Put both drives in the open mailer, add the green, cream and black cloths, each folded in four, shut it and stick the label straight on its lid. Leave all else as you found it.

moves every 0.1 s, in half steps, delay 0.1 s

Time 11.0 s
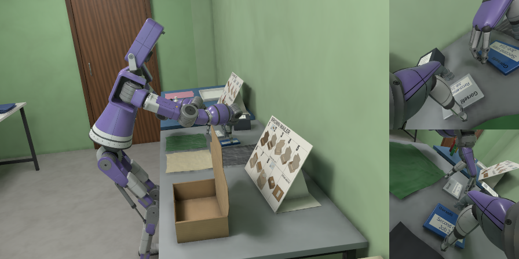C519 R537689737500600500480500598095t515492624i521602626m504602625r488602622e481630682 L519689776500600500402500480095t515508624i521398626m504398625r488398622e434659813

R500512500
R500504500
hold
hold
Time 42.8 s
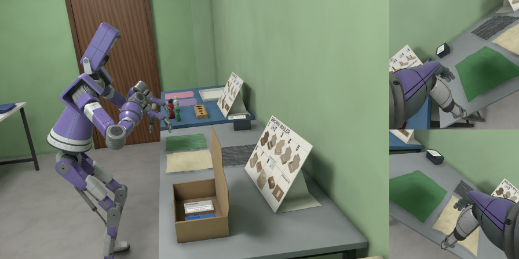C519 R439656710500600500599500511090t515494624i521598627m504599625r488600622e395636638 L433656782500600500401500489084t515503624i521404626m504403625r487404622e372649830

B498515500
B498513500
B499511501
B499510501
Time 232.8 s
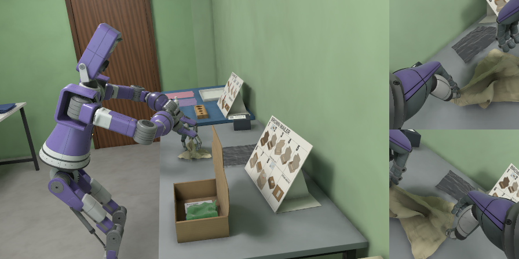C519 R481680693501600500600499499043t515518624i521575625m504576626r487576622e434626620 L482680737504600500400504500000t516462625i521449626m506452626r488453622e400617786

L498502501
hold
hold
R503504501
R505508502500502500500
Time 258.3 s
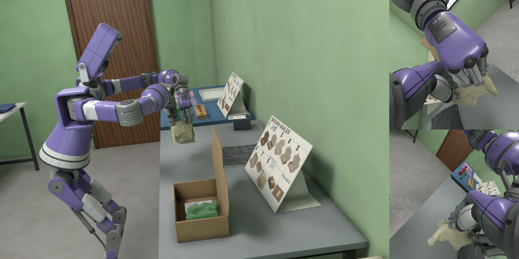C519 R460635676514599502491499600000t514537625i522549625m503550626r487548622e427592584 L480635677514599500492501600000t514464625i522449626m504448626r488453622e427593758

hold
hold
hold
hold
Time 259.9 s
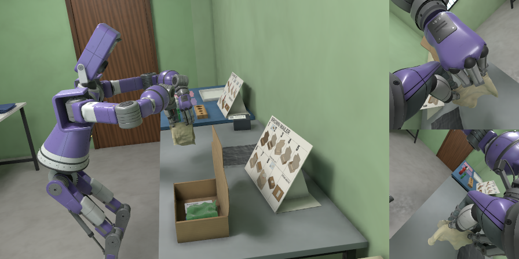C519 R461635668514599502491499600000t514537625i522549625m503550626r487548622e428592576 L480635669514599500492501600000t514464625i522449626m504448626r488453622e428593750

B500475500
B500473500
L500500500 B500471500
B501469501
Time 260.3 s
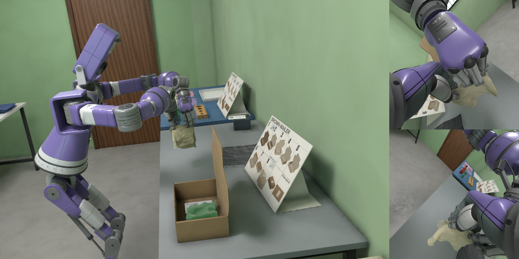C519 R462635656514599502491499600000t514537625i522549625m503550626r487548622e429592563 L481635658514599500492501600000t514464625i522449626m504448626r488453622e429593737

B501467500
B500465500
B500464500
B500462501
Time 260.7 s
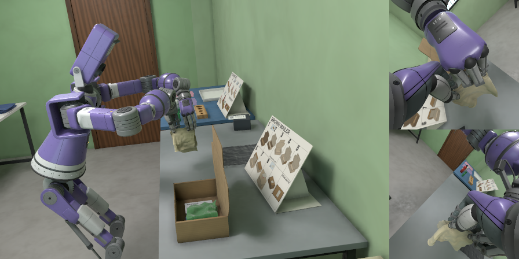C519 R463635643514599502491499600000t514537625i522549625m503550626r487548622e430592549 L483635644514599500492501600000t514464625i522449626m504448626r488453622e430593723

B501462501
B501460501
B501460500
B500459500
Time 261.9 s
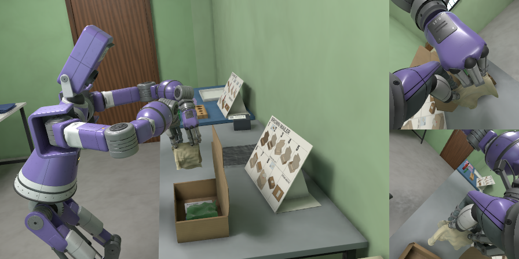C519 R468635594514599502490499600000t514537625i522549625m503550626r487548622e435592503 L487635596514599500491501600000t514464625i522449626m504448626r488453622e434593676

B501460501
B501461500
B500462500
B500464500
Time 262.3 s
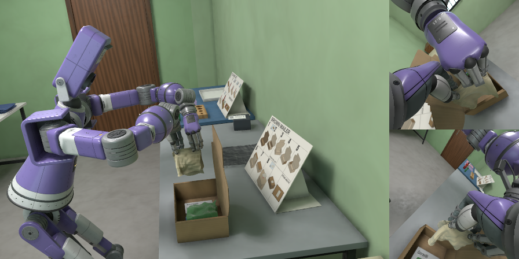C519 R470635578514599502490499600000t514537625i522549625m503550626r487548622e437592487 L489635580514599500491501600000t514464625i522449626m504448626r488453622e435593660

B500465501
B501467501
B501468500
B500470500
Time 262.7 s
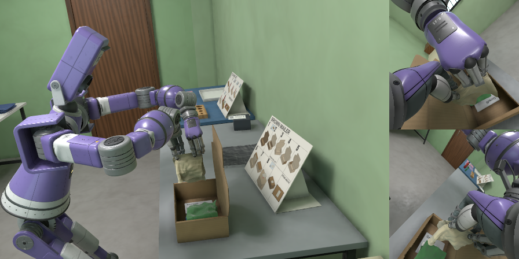C519 R471635564514599502490499600000t514537625i522549625m503550626r487548622e438592473 L490635566514599500491501600000t514464625i522449626m504448626r488453622e437593646

B500472500
B500475501
B500476500
B500479500
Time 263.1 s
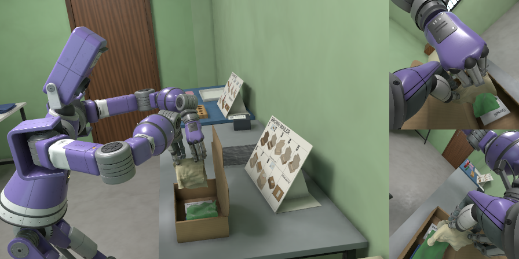C519 R472635552514599502490499599000t514537625i522549625m503550626r487548622e440592461 L491635554514599500491501600000t514464625i522449626m504448626r488453622e438593634

B501481500
B501484501
B500487500
B500489500
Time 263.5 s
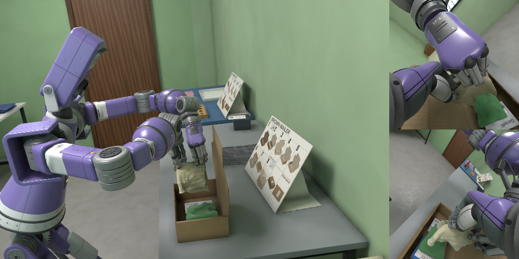C519 R473635544514599503490499599000t514537625i522549625m503550626r487548622e441592453 L492635546514599500491501600000t514464625i522449626m504448626r488453622e438593626

B500492500
B500494500
hold
hold
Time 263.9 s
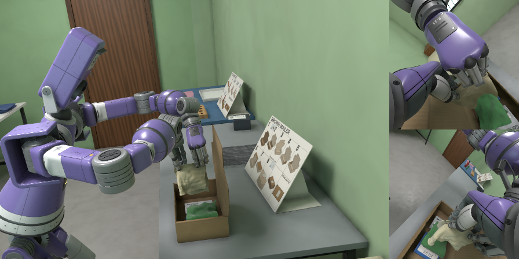C519 R473635541514599502490499599000t514537625i522549625m503550626r487548622e441592449 L492635542514599500491501600000t514464625i522449626m504448626r488453622e439593623

hold
L500500500
L500500500
hold
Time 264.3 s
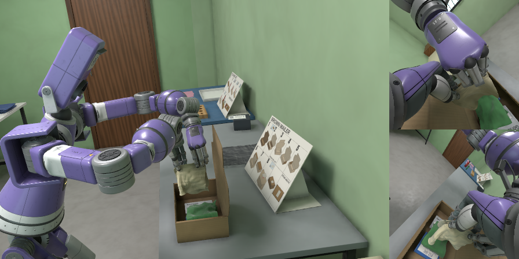C519 R473635541514599502490499599000t514537625i522549625m503550626r487548622e441592449 L492635542514599500491501600000t514464625i522449626m504448626r488453622e439593622

R500500500
hold
hold
hold
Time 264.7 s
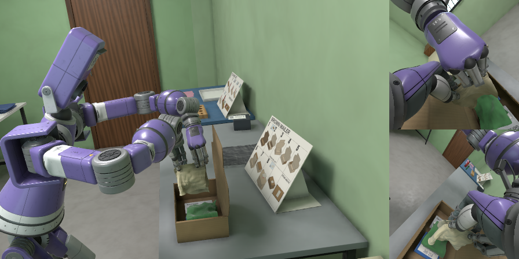C519 R473635541514599502490499599000t514537625i522549625m503550626r487548622e441592449 L492635542514599500491501600000t514464625i522449626m504448626r488453622e439593623

R501504493 L504504494
R505510487 L507510486
R510516478 L510518478
R512522473500502500500 L513524475
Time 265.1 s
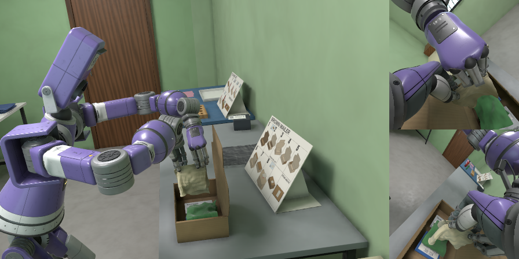C519 R473636540514599502490499599000t514537625i522549625m503550626r487548622e440593448 L493636541514599500491501600000t514464625i522449626m504448626r488453622e439593621

R512528473 L514530474500502500500
R511534475 L513536476
R510538482 L512538483
R507540490500502500500 L509540491
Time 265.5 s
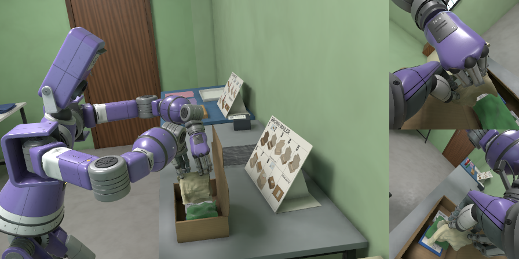C519 R476642534514599502491499600000t514537625i522549625m503550626r487548622e438596446 L495642536513599500492501600000t514464625i522449626m504448626r488453622e441597616

R505544498 L506544499
R503548503 L507548506
R503550507e503516507 L506548508e498520501
R500548511e504514509 L502548510e497518503
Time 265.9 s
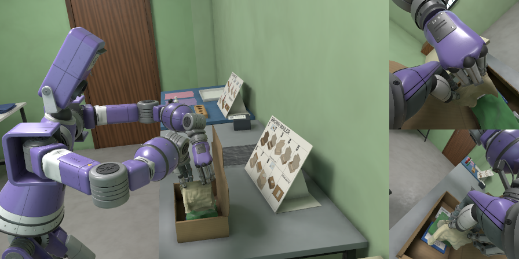C519 R477652534514599502492499600000t514537625i522549625m503550626r487548622e438601446 L497652535514599500491501600000t514464625i522449626m504448626r488453622e442603614

R499544513e504518509 L501544513
R497544517e509516516 L499544518
R497542523e510518517 L498540525
R497538528e512518521 L498536529
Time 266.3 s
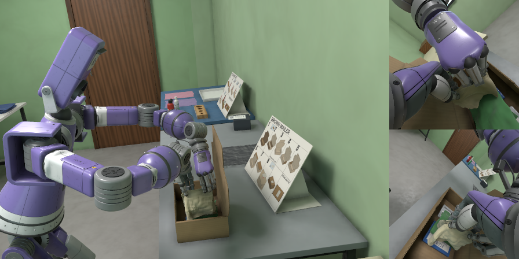C519 R478660536514599502491499600000t514537625i522549625m503550626r487548622e439604448 L497660537514599500491501600000t514464625i522449626m504448626r488453622e441606615

R495536533 L499536531
R495536533 L500536533
R495538533 L498536534
R497538532 L498536534
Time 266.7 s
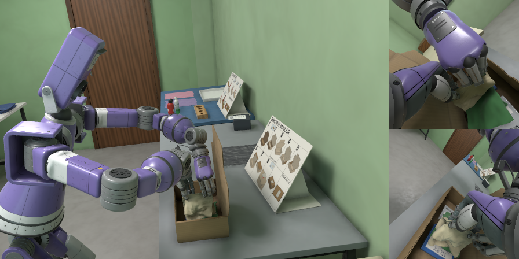C519 R477667542514599502492499600000t514537625i522549625m503550626r487548622e442607453 L497667543514599500491501600000t514464625i522449626m504448626r488453622e439610619

R496534535 L497534532
R496534535 L498532534
R496532535 L498532534
R496532535 L499530536
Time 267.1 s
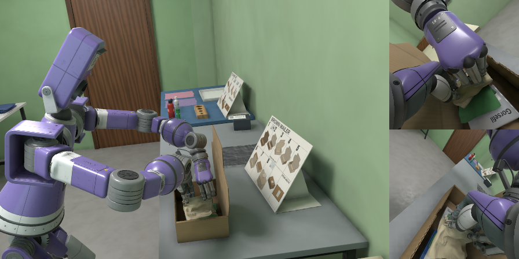C519 R477675549514599502492499600000t514537625i522549625m503550626r487548622e444612459 L496675550514599500491501600000t514464625i522449626m504448626r488453622e436614622

R496528535 L498528534
R494522531e511508528 L498522529
R495516524e508504523 L499516522
R497512519e506502517 L499510518
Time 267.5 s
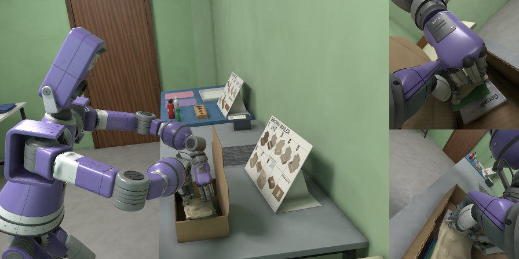C519 R476681556514599502491499600000t514537625i522549625m503550626r487548622e446615466 L495681558514599500491502600000t514464625i522449626m504448626r488453622e433618626

L501504508
hold
hold
R498500501
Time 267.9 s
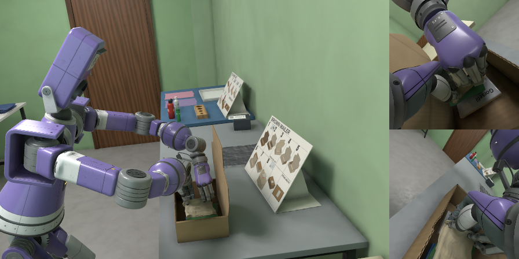C519 R476682558514599502492499600000t514537625i522549625m503550626r487548622e447615467 L495682559514599500491501600000t514464625i522449626m504448626r488453622e432618627

L500500500
R497504503 L501502502
R498506505 L500504504
R499508507 L501506506
R497506508 L501506506
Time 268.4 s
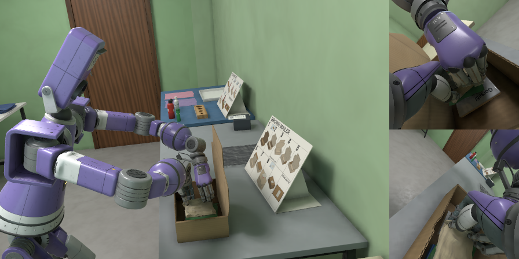C519 R476683558514599502492499600000t514537625i522549625m503550626r487548622e447615467 L495682560514599500491501600000t514464625i522449626m504448626r488453622e432618627

R498504505 L500504504
hold
hold
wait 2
R498500505t504530486i497484492m502492495r500501500 L502500504t504470487i498516493m501507496r500498500
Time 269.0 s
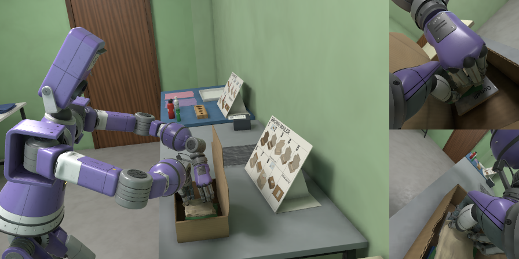C519 R476683559514599502492499600000t514537625i522549625m503550626r487548622e447616468 L495683561514599500491501600000t514464625i522449626m504448626r488453622e432619627

R499498507t502513494i499500499m501503498r500510501 L501498506t502486494i499502498m500498498r499489501
R498498510t501494499i499513500m501511500r500514500 L500496511t501504499i500488501m500489500r500485500
R498496510t501488500i499516501m500515500r500516499 L500496511t501510499i502485500m500489499r500484500
R500496509t501485501i499517500m500515500r501510499 L499496507500502500500t501513500i501483500m500486500r501489499e501490506
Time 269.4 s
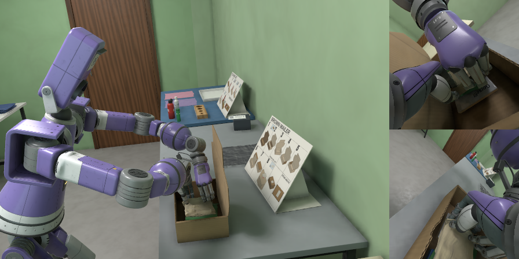C519 R475683561514599502491499600004t515538623i521556625m504557625r487558623e447616469 L495683562514599500491501600005t515463624i521444626m504442625r487441622e431619628

R501496508t500490501i500509500m500508500r501507499 L498496505t500509501i500491499m500492500r500493499
R500496509t500497500i500503499 L499496507m500496501
R500494509m500499500r500502500 L500496509i500501500
R500496509i500499500 L500496509t500499500m500501500
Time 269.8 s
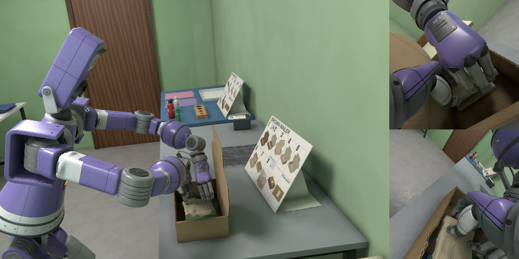C519 R475682563514599502492499600027t515526624i521568625m504568625r488567621e448616471 L495682564514599500492501600028t515475625i521432625m504432626r487432621e431617629

R500496509 L500496509
R500496509 L498494510
R500496509 L500494509
L500498504
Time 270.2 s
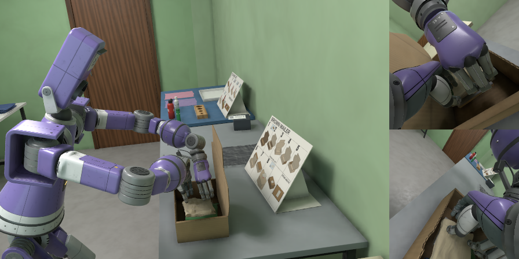C519 R475681564514599502492499600026t515526624i521567626m504567625r488568622e448616472 L495681566514599500492501600026t515474624i521433626m504433625r487432621e431617630

R499498503
hold
hold
R499488498t500498500i500503500m500503500r500503500 L500486500t500502500i500498500m500497500r500497500
R497472497t500493500i500507500m500507500r500507500 L500472500t500507500i500493500m500493500r500493500
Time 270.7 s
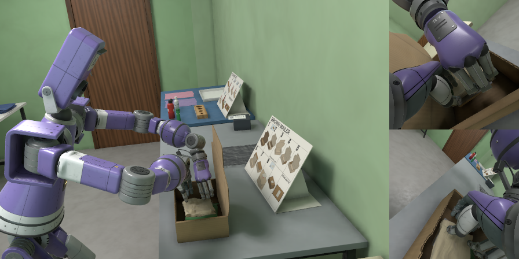C519 R475681565514599502492499600026t515526624i521567626m504567625r488568622e448616472 L495681566514599500492501600026t515474624i521433626m504433625r487432621e430617631

R495452494 L498452501
R494442487 L495444504500498500500
R493430475501508502500e498456466 L494430511500492500500
R491430460500516504500 L489432520499486503500
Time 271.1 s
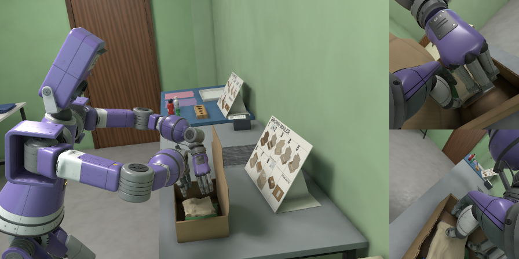C519 R474671563514599502492499600040t515520624i521574626m504574625r488575622e448609468 L494671567514599500491501600039t515480624i521426626m504426625r487425621e429611634

R494432443500522504500 L485432531498478505500
R496448434501524506500 L480446538498474505500e471464544
R503462433502528505500 L479460536496470506500e469468543
R507474438504532505500 L480474529495468504500
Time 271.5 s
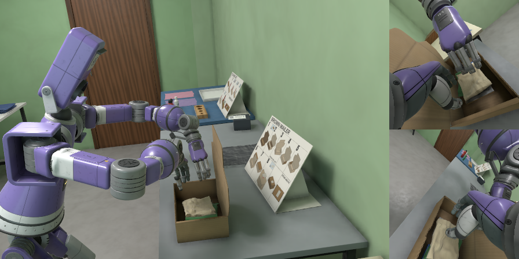C519 R473659553512599501505498600040t515519624i521574626m504574625r488575622e445603458 L492659572512599501478502598040t515481624i521426626m504426625r487425621e426605641

R508484444504534505500 L479486521495468504500
R511486442504536505500 L479486521495466502500
R513490446504536505500 L476490520495464502500
R514490448504536505500e468490459 L477490517495464502500
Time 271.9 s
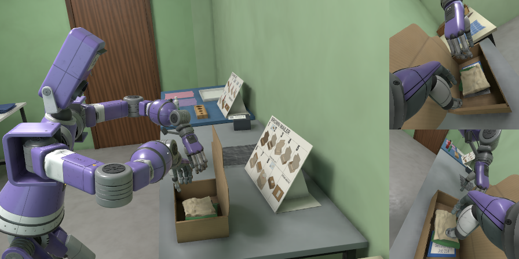C519 R474655541509600502529496596040t515519624i521574626m504574625r488575622e439601447 L487655577509600500456504590040t515481624i521426626m504426625r487425621e419602648

R513492452504534505500 L478490514495464502500
R514492458503534503500 L482492513494466505500
R513496466503536503500 L483496512494466505500
R514496472503536503500 L486496508495464504500
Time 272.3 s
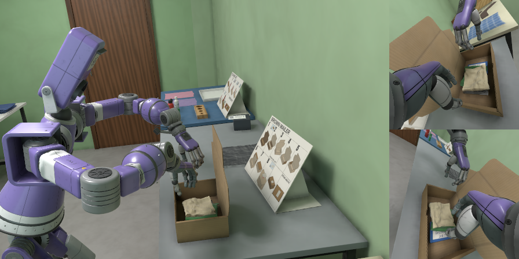C519 R477653531506600503552494585040t515519624i521574626m504574625r488575622e433600440 L483653580507600498435506576040t515481624i521426626m504426625r487425621e412600653

R511498482503534503500 L489498505496464502500
R509498491503536503500 L494500501496464502500
R508500499503536501500 L497500497498464501500e502498499
R509500500500536500500 L498500495498464501500
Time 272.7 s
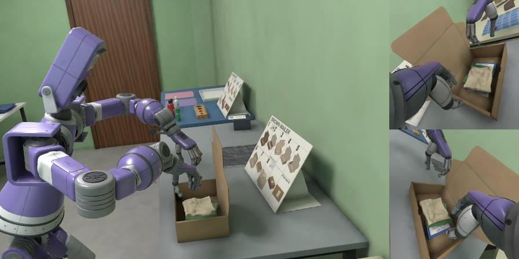C519 R479653526505600505572493569040t515519624i521574626m504574625r488575622e431601438 L480653582506600496418507557040t515481624i521426626m504426625r487425621e410600655

R509500500500536500500 L499500492500464500500
R508502503502536499500 L499502492500464500500
R508500503501536497500 L499500487500464500500
R508500503499536498500e521502523 L500500485499464498500
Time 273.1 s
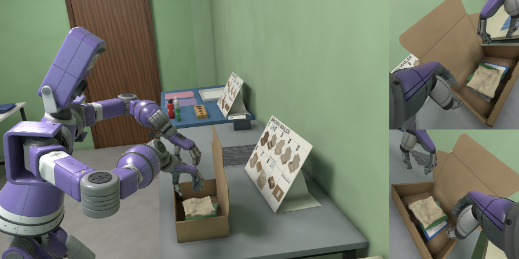C519 R481653527506600504587493549040t515519624i521574626m504574625r488575622e433603440 L480653581507600498406507534040t515481624i521426626m504426625r487425621e412601653

R508500503500534500500 L501500482499464498500
R508500503500534500500 L500500480499464498500
R508500503499532498500 L502498479500468500500e536504468
R506500504499528498500 L502500479502472499500e537500466
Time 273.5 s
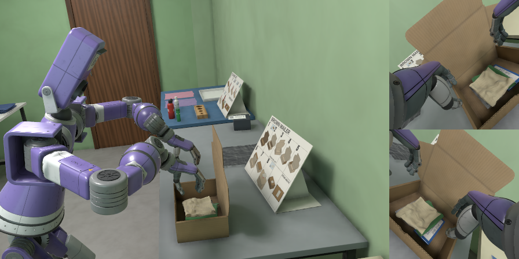C519 R483653527508600502596492525040t515519624i521574626m504574625r488575622e437604445 L480653577509600499401509509040t515481624i521426626m504426625r487425621e418604649

R506500504500522500500 L502500484502480499500
R503500503500514500500 L501502487500486500500
R501500502500508500500 L499500494500492500500
hold
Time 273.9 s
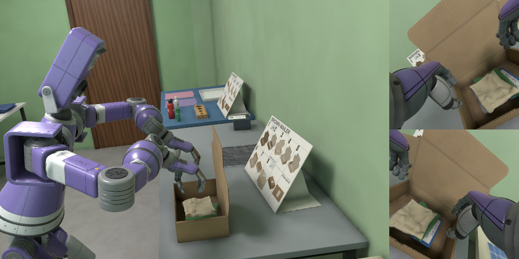C519 R484653528509600501599491509040t515519624i521574626m504574625r488575622e440605450 L480653573509600501401509492040t515481624i521426626m504426625r487425621e424604643

hold
hold
hold
B500503500
B500506500
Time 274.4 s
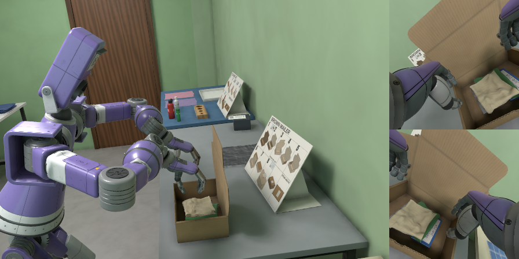C519 R484653528509600501599491508040t515519624i521574626m504574625r488575622e441606450 L480653574509600501401509492040t515481624i521426626m504426625r487425621e424604642

R501500502 B501510500
B501513500
B501516500
B501519499
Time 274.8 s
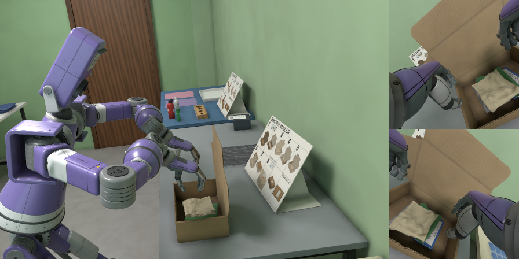C519 R484653531509600501599491508040t515519624i521574626m504574625r488575622e440606454 L480653577509600501401509492040t515481624i521426626m504426625r487425621e424604646

B501522499
B501525499
B501527500
B502530500
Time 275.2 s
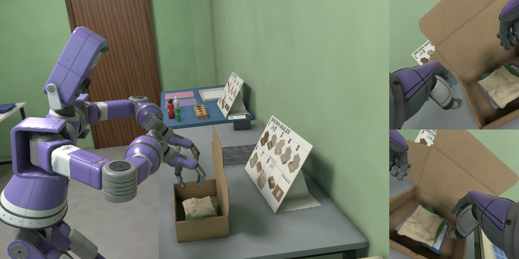C519 R484653541509600501599491508040t515519624i521574626m504574625r488575622e440606465 L480653587509600501401509492040t515481624i521426626m504426625r487425621e424604657

B502532500
B502534499
B502537499
B502538499
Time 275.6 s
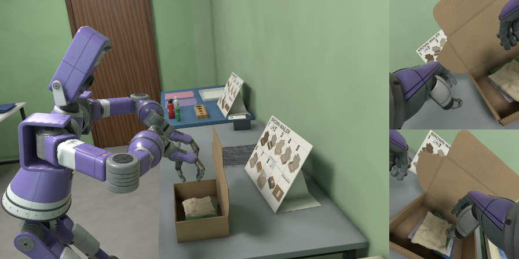C519 R483653554509600501599491508040t515519624i521574626m504574625r488575622e439606479 L480653600509600501401509492040t515481624i521426626m504426625r487425621e424604671

B502539499
B502540499
B502541500
B502542500
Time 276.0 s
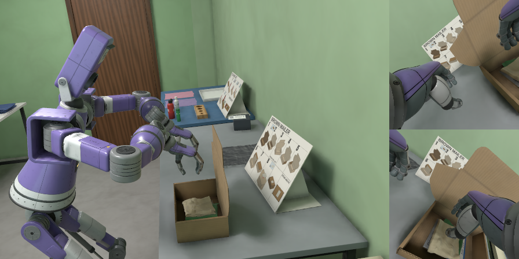C519 R483653570509600501599491507040t515519624i521574626m504574625r488575622e439606495 L479653616509600501401509492040t515481624i521426626m504426625r487425621e424604688

B502542499
B502542499
B502541499
B502541499
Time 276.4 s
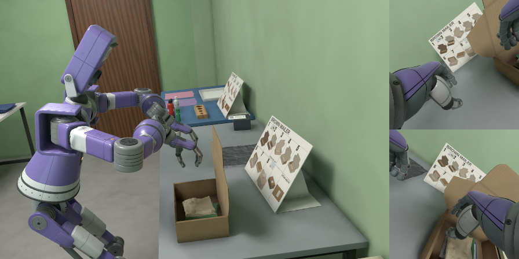C519 R482653585509600501599491507040t515519624i521574626m504574625r488575622e438606508 L479653631509600501401509493040t515481624i521426626m504426625r487425621e423604700

B502540499
B502539500
B502538500
B502536499
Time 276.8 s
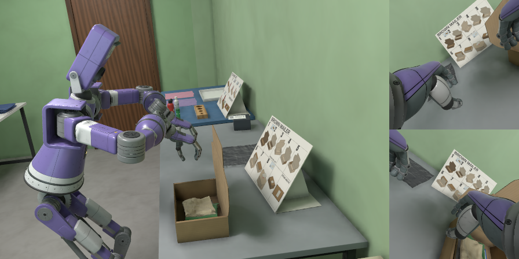C519 R482653602509600501599491507040t515519624i521574626m504574625r488575622e438606525 L478653648509600501401509493040t515481624i521426626m504426625r487425621e423604717

B502534499
B502531499
B501530500
B501528500
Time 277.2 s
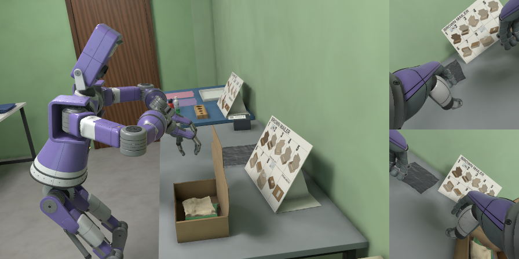C519 R481653616509600501599491507040t515519624i521574626m504574625r488575622e437606539 L478653662509600501401509493040t515481624i521426626m504426625r487425621e423604731

L500500500 B501526500
B501522499
B501519499
B501516500
